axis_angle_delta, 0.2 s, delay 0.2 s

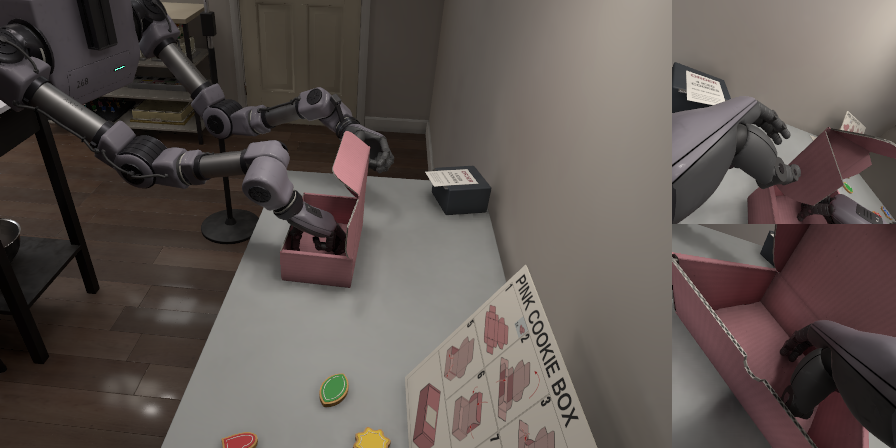R 706 -107 817, 1 0 -100, 82 58 1, 70, tips 14 3 124, 24 89 125, 5 88 125, -11 40 65, -27 38 59. L 749 82 953, 25 -93 -26, -97 -26 0, 40, tips 15 -19 124, 23 -74 125, 5 -74 125, -11 -40 65, -27 -38 60. Base. Camera 1084 -941 1506, -31 77 -56, 92 39 2

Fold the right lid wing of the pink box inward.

right position: 0.0 -0.1 2.6; rotation: -0.23 -0.95 -0.22 0.2; gripper: 7.0; thumb: 0.1 0.1 0.0; index: 0.0 0.1 0.0; middle: 0.0 0.1 0.0; ring: 0.0 0.0 0.1; little: 0.0 -0.1 0.1
left position: -0.2 0.0 -0.1; rotation: 0.39 0.91 0.16 0.1; gripper: 4.0; thumb: 0.0 0.0 0.0; index: 0.0 0.0 0.0; middle: 0.0 0.0 0.0; ring: 0.0 0.0 0.0; little: 0.0 0.0 0.0
base: 0.0 0.0 0.0
